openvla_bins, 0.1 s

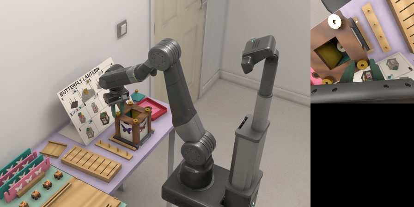R -182 46 1994, -1 81 59, -84 32 -44, 34. Base. Camera 1378, 1 -81 -59

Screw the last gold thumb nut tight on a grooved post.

128 128 128 128 124 125 1 128 128 128
